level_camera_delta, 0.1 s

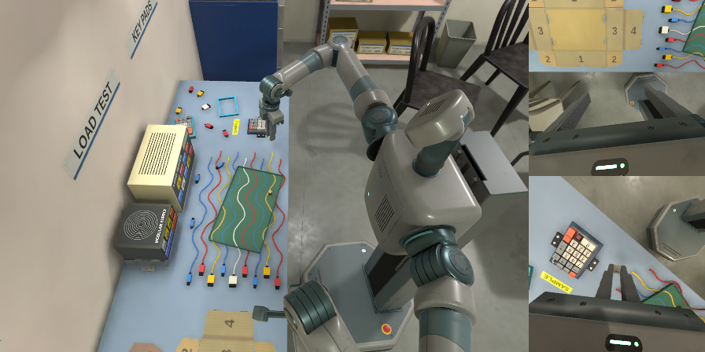R 14 1059 974, 0 100 -1, 46 0 -89, 16. L 68 845 148, 0 100 0, -10 0 100, 128. Base. Camera 1119, -1 81 58, 100 1 0

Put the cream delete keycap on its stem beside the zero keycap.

R504500557500523500497 L500500500 B500500500
